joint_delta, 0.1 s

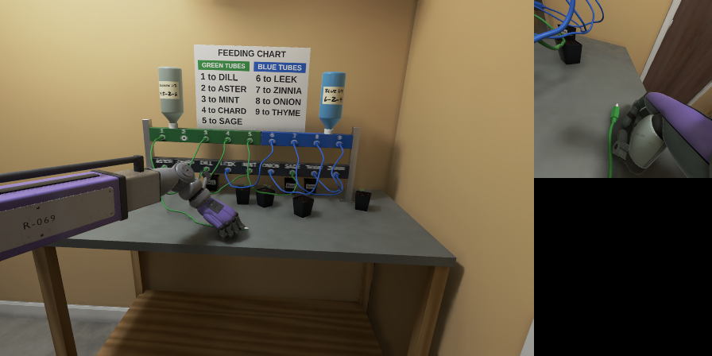R joints 2 87 79 -40 -70 106, 692 -137 -4, 37 -1 -93, -4 -100 0, 0, tips 18 37 104, 19 59 104, 6 37 87, -9 31 79, -18 32 70. Torso joints 570. Base. Camera 27 -548 402, 88 39 -28, 42 -91 3

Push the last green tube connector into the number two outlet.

R514500501519546437500t500499500i500500499m501500500r500500500l501500500 B500500500
